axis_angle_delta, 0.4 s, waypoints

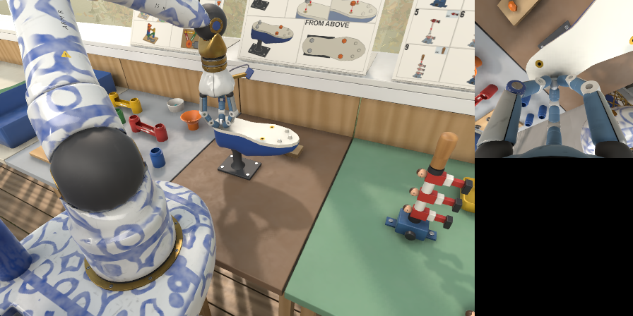R 465 81 166, 0 1 -100, -92 -40 0, 12, tips 0 -14 146, 12 8 147, -11 8 146. Base. Camera -114 -328 589, 67 42 -61, 49 -87 -7

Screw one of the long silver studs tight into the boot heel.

position: 0.0 0.0 0.2; rotation: 0.00 0.00 1.00 20.8; gripper: 1.8; thumb: 0.0 -0.4 0.0; index: 0.2 0.1 0.0; middle: -0.3 0.1 0.0
base: 0.0 0.0 0.0
